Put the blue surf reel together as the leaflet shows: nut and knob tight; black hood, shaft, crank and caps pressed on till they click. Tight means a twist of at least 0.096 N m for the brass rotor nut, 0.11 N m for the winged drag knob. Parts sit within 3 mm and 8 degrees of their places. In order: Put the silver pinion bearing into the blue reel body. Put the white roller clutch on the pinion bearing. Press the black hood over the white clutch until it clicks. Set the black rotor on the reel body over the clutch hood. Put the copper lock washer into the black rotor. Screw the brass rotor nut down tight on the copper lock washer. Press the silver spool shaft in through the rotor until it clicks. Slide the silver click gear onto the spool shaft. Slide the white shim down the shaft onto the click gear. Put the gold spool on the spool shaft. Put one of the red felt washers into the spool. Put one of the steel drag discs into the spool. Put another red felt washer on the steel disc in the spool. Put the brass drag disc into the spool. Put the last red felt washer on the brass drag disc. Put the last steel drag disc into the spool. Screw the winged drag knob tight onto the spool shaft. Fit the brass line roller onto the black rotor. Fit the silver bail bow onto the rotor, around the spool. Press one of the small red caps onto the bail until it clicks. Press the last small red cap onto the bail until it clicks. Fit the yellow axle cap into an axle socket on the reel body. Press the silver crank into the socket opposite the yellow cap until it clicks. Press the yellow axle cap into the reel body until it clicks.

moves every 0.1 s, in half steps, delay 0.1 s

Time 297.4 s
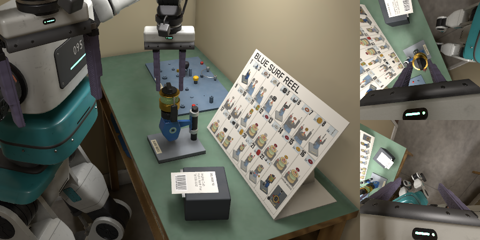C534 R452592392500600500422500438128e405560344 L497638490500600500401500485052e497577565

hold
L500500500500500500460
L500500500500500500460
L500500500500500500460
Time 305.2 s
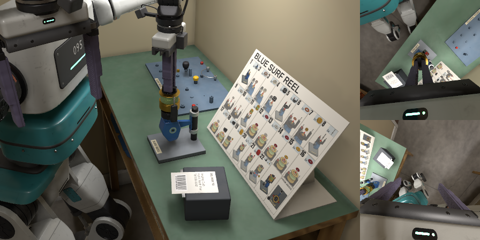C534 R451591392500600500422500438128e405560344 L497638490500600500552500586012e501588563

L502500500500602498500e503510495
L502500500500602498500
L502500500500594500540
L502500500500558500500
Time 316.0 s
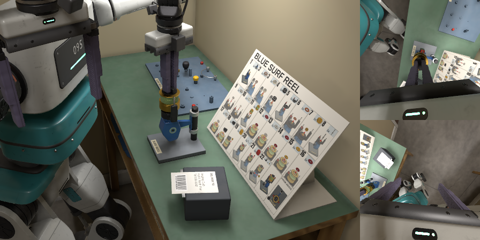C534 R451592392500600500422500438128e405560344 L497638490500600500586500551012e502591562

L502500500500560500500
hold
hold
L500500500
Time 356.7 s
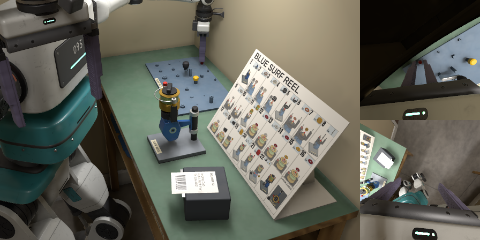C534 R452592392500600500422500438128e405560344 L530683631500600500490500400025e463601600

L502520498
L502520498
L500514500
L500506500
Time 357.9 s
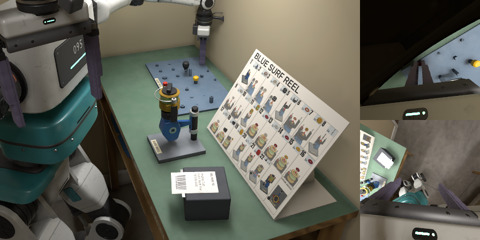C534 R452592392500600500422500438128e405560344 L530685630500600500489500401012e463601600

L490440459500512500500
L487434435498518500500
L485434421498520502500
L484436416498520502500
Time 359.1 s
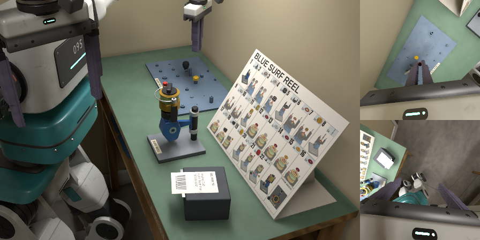C534 R452592392500600500422500438128e405559344 L520648579501600501449501414012e450598604

L482462398498520502500
L482464398498520502500
Re500502500 L482468396498522502500e549480480
L480470396496522503500
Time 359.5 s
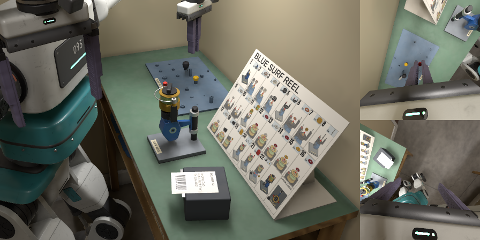C534 R452592392500600500422500438128e405560344 L515639554500600501434501425012e462595601

L480470396496520501500
L480476396498520500500
L482478396498520500500
L481480394498522502500e566466451
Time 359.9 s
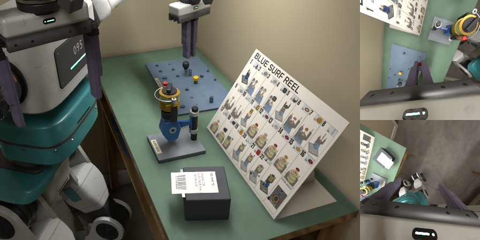C534 R452591392500600500422500438128e405560344 L511634534501600501425501434012e471591595

L479484394498522502500e564462443
L479486394498520500500
L481492394498520500500
L482496396498520500500
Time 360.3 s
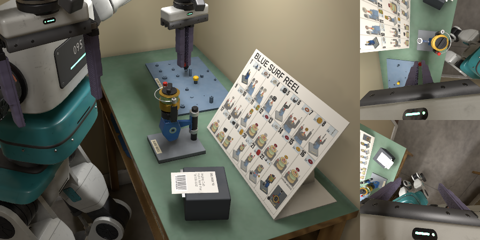C534 R451592392500600500422500438128e405560344 L506630507500600501414501449012e490582578

L480502398498520500500
L481510400498520500500e543478418
L486516415498516500500
L489518435498512500500
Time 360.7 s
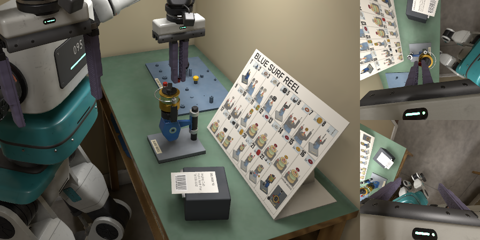C534 R452592392500600500422500438128e405560344 L502631488500600501408500461012e499578563

L492522459498510500500
L496520478498508498500
L498512490
hold
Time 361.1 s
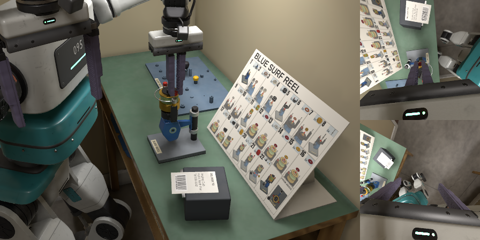C534 R452592392500600500422500438128e405560344 L501636479500600500405500468012e503578554

hold
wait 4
L500502502
L497504507
L496506509502500502500
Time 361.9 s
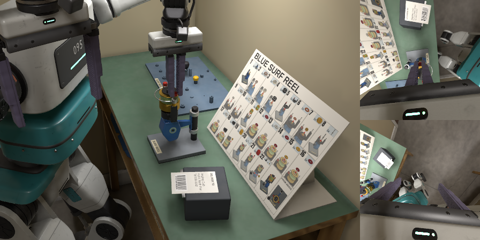C534 R452592392500600500422500438128e405560344 L501636480500600500405500468012e503579554

L497506507
L498506502
L500506500
L500508500
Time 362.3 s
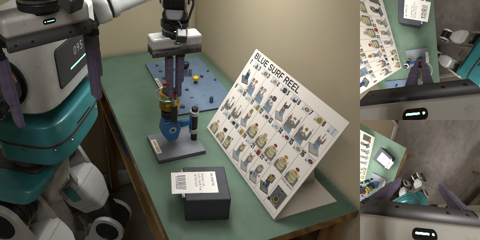C534 R452592392500600500422500438128e405560344 L500638481500600501405500468012e503579555

L500510500
L500508500
hold
hold
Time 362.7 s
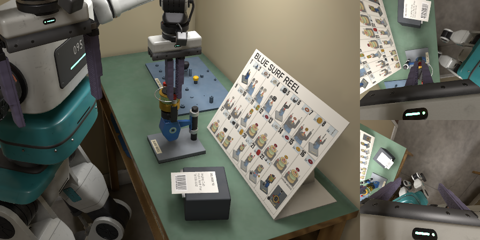C534 R452592392500600500422500438128e405560344 L500639481500600500405500468012e503580555

L500504500
L502508500
L500510502
L500512502
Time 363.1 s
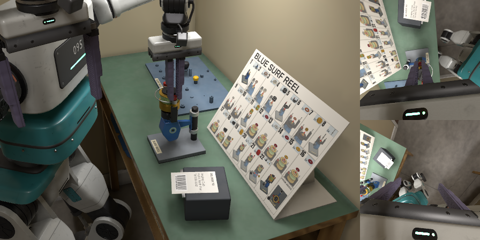C534 R451592392500600500422500438128e405560344 L500639480500600500405500467012e503580555

hold
hold
L499506504
L499502504
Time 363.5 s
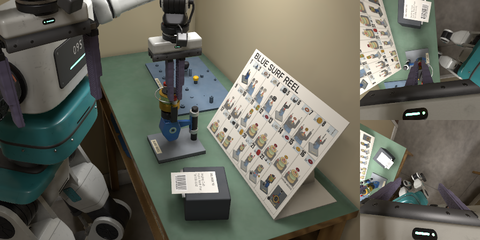C534 R451592392500600500422500438128e405560344 L500640480500600500405500467012e503580555

hold
L500502502
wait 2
L500502502500500500510
L500502500500500500509
hold
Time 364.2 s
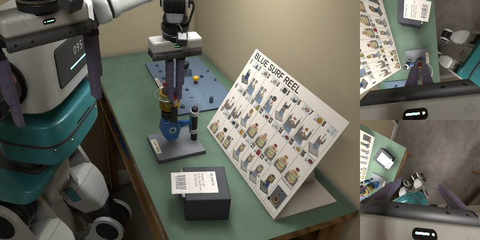C534 R451592392500600500422500438128e405560344 L500639481500600500405500467012e503580555

hold
L500502502
hold
L502488502502502498500
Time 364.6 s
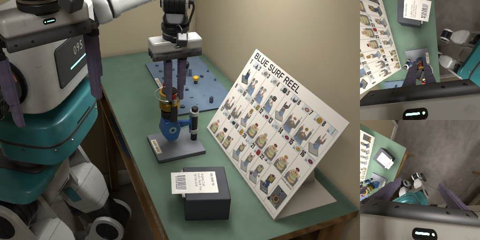C534 R452592392500600500422500438128e405560344 L500640481499600500405500467021e503581555

L505466503501508496500
L517458515503514493500
L535468532504520491500
L549488554506526487500
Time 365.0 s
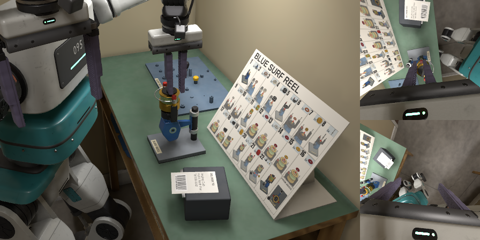C534 R451592392500600500422500438128e405560344 L502634482503600501404503473021e502578556

L561508572509532484500e477510558
L563522582511536484500
L559530586513538483500
L554536589515538483513
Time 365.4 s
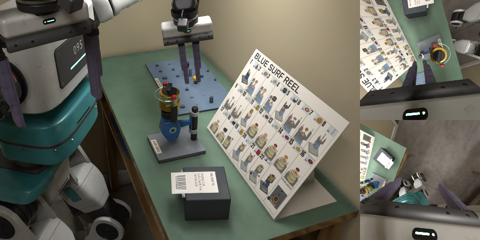C534 R452592392500600500422500438128e405560344 L515635497514599505401515497021e497581567

L547538593515536483500
L541540594515536483500
L535542595517536482500
L528542594521536484500
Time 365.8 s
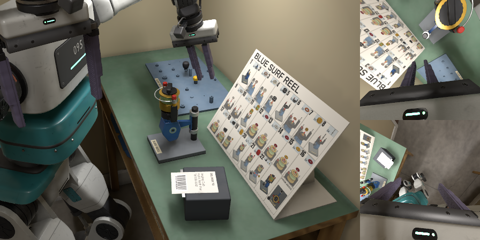C534 R452592392500600500422500438128e405560344 L526643518529595509407526527034e487589583

L525540595522534486500
L519540598522534486500
L513540599524534485500
L505540599526532487500
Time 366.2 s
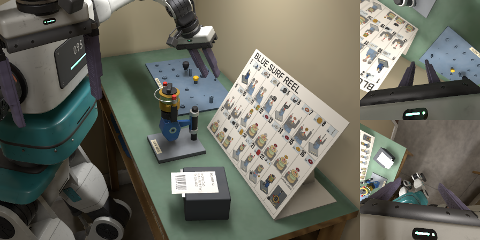C534 R452592392500600500422500438128e405560344 L532654542545588514424529558034e463598600

L499538598526532487500
L494538597526532487500
Re500500500 L488538598528530486500e381512517
L482538595528530488500
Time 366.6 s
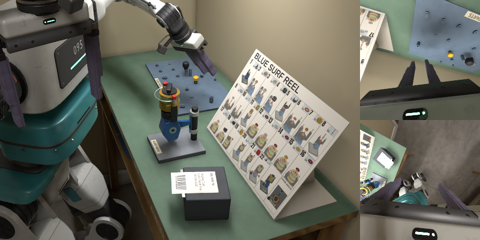C534 R452592392500600500422500438128e405560344 L532661562556581518442523578034e444600606

L479536592528528488500
L475534582527524491500
L476532566523520492500e433494491
L480528547519514492500
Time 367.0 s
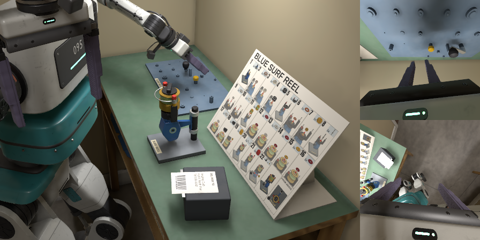C534 R451592392500600500422500438128e405560344 L526671584568570522463507593034e418599605

L489524527513508495500
L494516513508504498500
L499508504502502500500
hold
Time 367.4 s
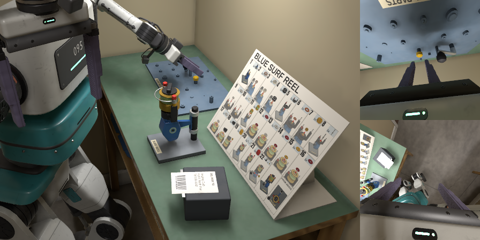C534 R452592392500600500422500438128e405560345 L524675589572566523470500595034e415599605

hold
hold
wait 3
L498514500
L496526501
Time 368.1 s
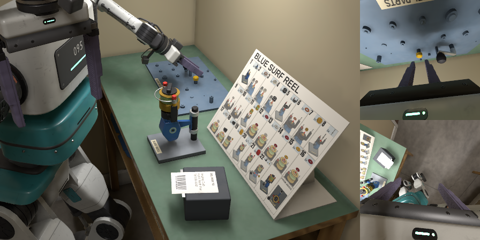C534 R452592392500600500422500438128e405560344 L524675589572566523469500595034e415599605

L496526501
L498518500500502500466
L500510500
hold
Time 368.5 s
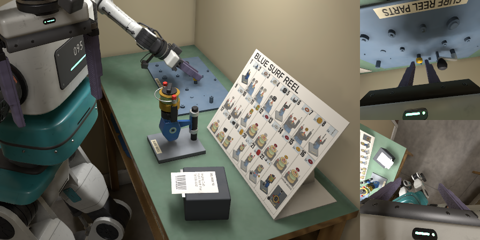C534 R452592392500600500422500438128e405560344 L524681589572566522470500595034e417600605

hold
hold
hold
L500496500
L500478500e491496498
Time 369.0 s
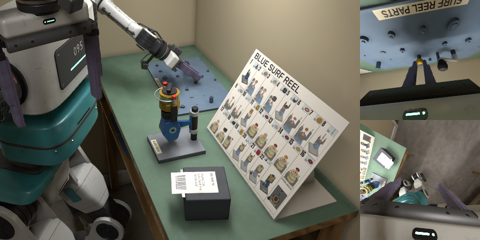C534 R452592392500600500422500438128e405560344 L524680589572566522470500596020e417600605

L502458498e485494499
L509456484507502505500
L517466464516506511500
L527474438521510516500
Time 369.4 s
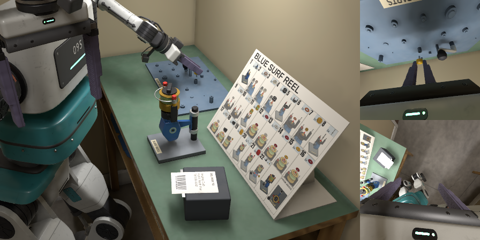C534 R451592392500600500422500438128e405560344 L526672585569568525473493596020e420598606

L533476418526512519500
L533480408529512523500
L528482405529514525500
L524482404527514525500
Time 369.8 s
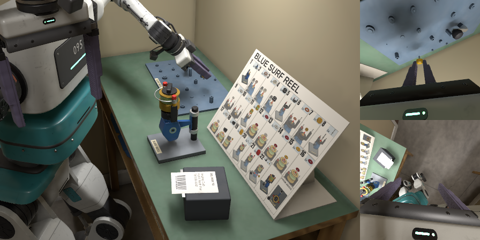C534 R452592392500600500422500438128e405560344 L532667565561573533486469594020e451601604

L520482402527514525500e659500439
L515482399527516525500
L511482398525516526500
L507482397524516528500
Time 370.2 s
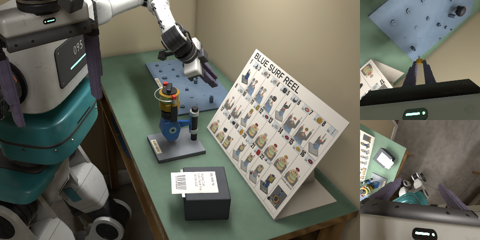C534 R452592392500600500422500438128e405560344 L536663543550576542505449586020e484600587

L502482396524516528500e600478385
L496484395522516528500e585450373
L492482398522516528500e566434369
L486480399520518529500e546432369
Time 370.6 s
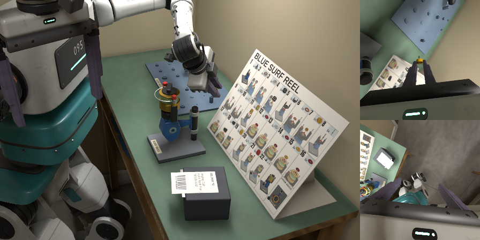C534 R452591392500600500422500438128e405560344 L535659520539577551527438574020e503590559

L480482398520518531500e529436366
L474484399518516531500e512436363
L468484400518516531500e498448364
L463486401516516531500e484456367
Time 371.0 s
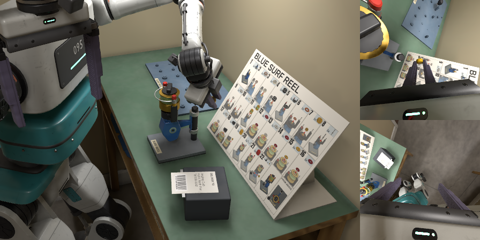C534 R452592392500600500422500438128e405560344 L529655498527576559551437558020e507577528

L455490403516516531500e476472374
L448496408514516532500e471490383
L439504416514516532500e474516397
L436518435514514530500e480534420
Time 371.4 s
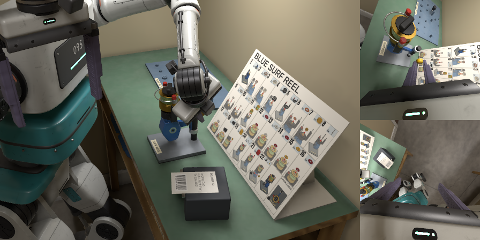C534 R451592392500600500422500438128e405560344 L518654477516573566572445543020e501575501

L439536459512514528500e487542441
L451554487509512527500e498548468
L461564512509510525500e505550485
L476562523505506517500
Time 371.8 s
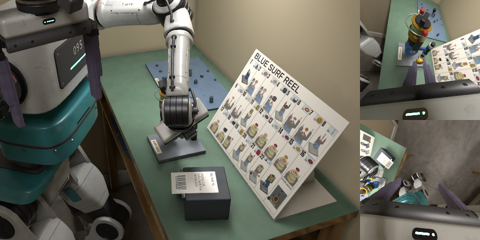C534 R452592392500600500422500438128e405560344 L506665473507570571585459532020e499585493

L487554525
L494540520
L496524513500500500500
L499512506
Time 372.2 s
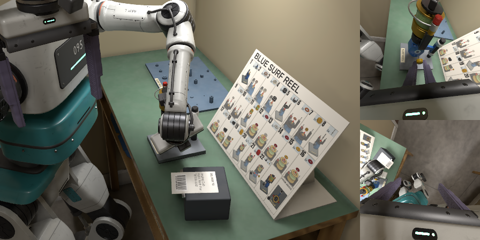C534 R452591392500600500422500438128e405560344 L504674477506569572587461530020e501590494

hold
L500500500
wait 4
L498498500
L496494503
L494490503
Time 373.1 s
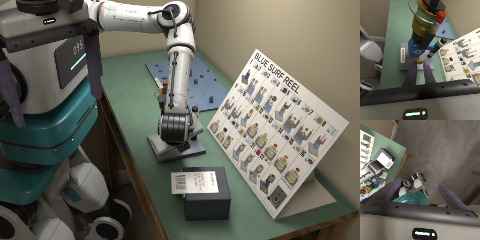C534 R452592392500600500422500438128e405560344 L504674478506569572587461530020e501590495

L493490503
L495492505
L497496505
L497500505
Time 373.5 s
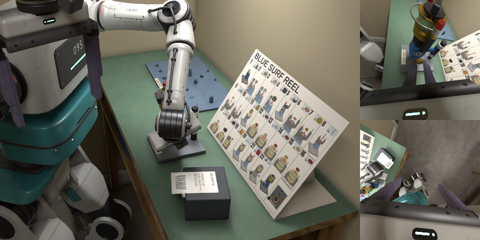C534 R452592392500600500422500438128e405560344 L503672479506569572587461530020e502589496

L497500507
L496500509
L496500511
L496500511
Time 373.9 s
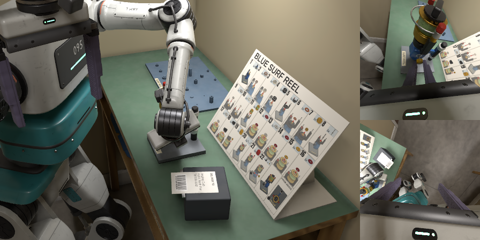C534 R452592392500600500422500438128e405560344 L502673480506569572587461530020e502589497

L496500511e501492504
L496498511
L497500507
L499500504
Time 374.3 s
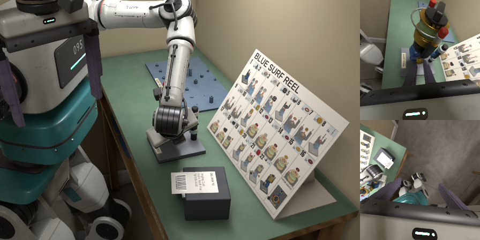C534 R452591392500600500422500438128e405560344 L501673482506570572587461530020e503587499

hold
hold
L498500500502500500510
hold
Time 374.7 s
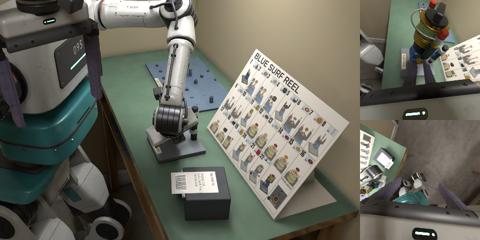C534 R452592392500600500422500438128e405560344 L501673483506569572587461530020e503587499

hold
hold
L500496498
L499486486
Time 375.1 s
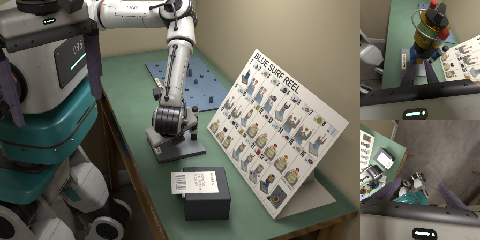C534 R452592392500600500422500438128e405560344 L501672483506569572587461530030e503587498

L498472470
L497456454497496494500
L497444444495486487500
L505440450493472473500e477462474
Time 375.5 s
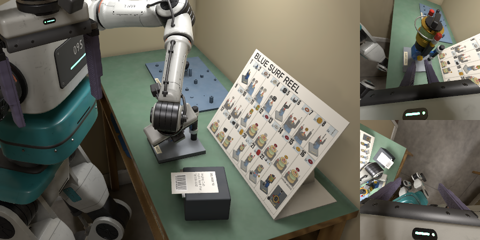C534 R452592392500600500422500438128e405560344 L500663473506570571583457535030e500584493

L514444467488458460500
L526450495487452454500
L537456523487450456500
L540466547485446454500e508446562
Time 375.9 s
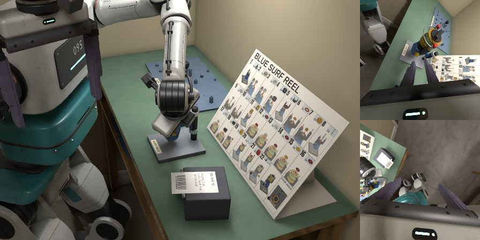C534 R451592392500600500422500438128e405560344 L504653470506574567554441561030e498576494

L540476561485442452500e506444574
L536484570485438452500e505454580
L533492573485436454500e502460583
L529494576485436456500e498464582
